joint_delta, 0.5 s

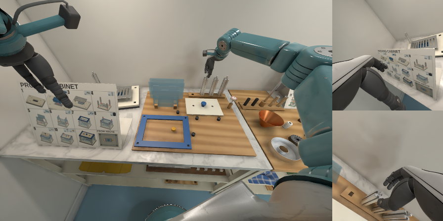R joints 110 56 -102 65 73 -61 43, 645 -498 187, -1 0 -100, 88 -47 -1, 38, tips 15 21 124, 24 73 126, 6 73 126. L joints 150 27 -111 112 99 -93 110, 458 140 343, 0 0 -100, -82 -57 0, 96, tips 15 12 123, 21 -106 124, 4 -106 125. Torso joints 272. Base. Head -22 46. Camera 158 -30 508, 65 -26 -72, -37 -93 0

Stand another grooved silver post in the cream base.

R490502500502495513502501t500500500i500500500 Lt500500500i500500500
